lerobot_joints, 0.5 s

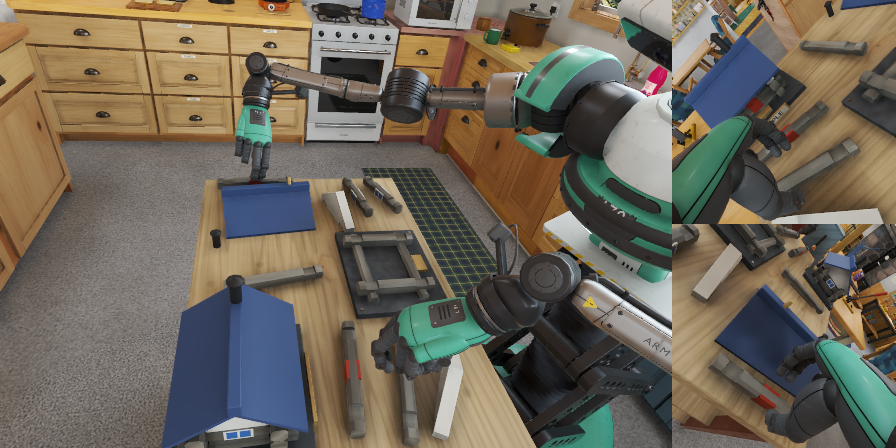R joints 78 52 -27 32 85 -99 -108, 575 -534 796, 16 -3 -99, 21 98 0, 43, tips 15 18 124, 23 76 125, 7 76 125, -10 40 66, -22 39 60. L joints 90 44 -81 117 52 -67 49, 522 38 806, 0 -1 -100, -89 46 0, 49, tips 15 -14 124, 24 -79 125, 6 -78 125, -10 -40 66, -21 -39 60. Torso joints 140. Base. Camera 798 275 1280, -39 -70 -60, -90 42 10
{"right_j1.pos": 77.8, "right_j2.pos": 52.0, "right_j3.pos": -26.6, "right_j4.pos": 32.2, "right_j5.pos": 85.0, "right_j6.pos": -98.5, "right_j7.pos": -107.7, "right_grip.pos": 45, "right_thumb_x.pos": 14.9, "right_thumb_y.pos": 17.8, "right_thumb_z.pos": 124.0, "right_index_x.pos": 23.4, "right_index_y.pos": 75.9, "right_index_z.pos": 125.4, "right_middle_x.pos": 6.6, "right_middle_y.pos": 75.5, "right_middle_z.pos": 125.1, "right_ring_x.pos": -9.5, "right_ring_y.pos": 40.2, "right_ring_z.pos": 65.5, "right_little_x.pos": -21.7, "right_little_y.pos": 39.0, "right_little_z.pos": 59.6, "left_j1.pos": 90.0, "left_j2.pos": 44.3, "left_j3.pos": -81.2, "left_j4.pos": 117.5, "left_j5.pos": 52.4, "left_j6.pos": -67.1, "left_j7.pos": 49.3, "left_grip.pos": 51, "left_thumb_x.pos": 15.1, "left_thumb_y.pos": -14.5, "left_thumb_z.pos": 124.2, "left_index_x.pos": 23.9, "left_index_y.pos": -78.8, "left_index_z.pos": 125.3, "left_middle_x.pos": 5.8, "left_middle_y.pos": -78.4, "left_middle_z.pos": 125.3, "left_ring_x.pos": -9.8, "left_ring_y.pos": -40.1, "left_ring_z.pos": 66.1, "left_little_x.pos": -21.4, "left_little_y.pos": -39.0, "left_little_z.pos": 59.6, "t1.pos": 140.2, "forward.pos": 0.0, "left.pos": 0.0, "turn_left.pos": 0.0}

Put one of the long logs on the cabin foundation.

{"right_j1.pos": 76.1, "right_j2.pos": 51.2, "right_j3.pos": -26.4, "right_j4.pos": 31.1, "right_j5.pos": 84.7, "right_j6.pos": -96.4, "right_j7.pos": -109.7, "right_grip.pos": 33, "right_thumb_x.pos": 15.0, "right_thumb_y.pos": 23.3, "right_thumb_z.pos": 124.0, "right_index_x.pos": 23.4, "right_index_y.pos": 69.0, "right_index_z.pos": 125.5, "right_middle_x.pos": 6.6, "right_middle_y.pos": 68.6, "right_middle_z.pos": 125.1, "right_ring_x.pos": -9.5, "right_ring_y.pos": 40.1, "right_ring_z.pos": 65.1, "right_little_x.pos": -21.6, "right_little_y.pos": 39.1, "right_little_z.pos": 59.7, "left_j1.pos": 90.0, "left_j2.pos": 44.3, "left_j3.pos": -81.2, "left_j4.pos": 117.5, "left_j5.pos": 52.4, "left_j6.pos": -67.1, "left_j7.pos": 49.4, "left_grip.pos": 51, "left_thumb_x.pos": 15.3, "left_thumb_y.pos": -14.1, "left_thumb_z.pos": 124.3, "left_index_x.pos": 23.9, "left_index_y.pos": -78.7, "left_index_z.pos": 125.4, "left_middle_x.pos": 5.8, "left_middle_y.pos": -78.6, "left_middle_z.pos": 125.4, "left_ring_x.pos": -9.9, "left_ring_y.pos": -40.2, "left_ring_z.pos": 66.8, "left_little_x.pos": -21.1, "left_little_y.pos": -39.2, "left_little_z.pos": 60.1, "t1.pos": 140.1, "forward.pos": 0.0, "left.pos": 0.0, "turn_left.pos": 0.0}
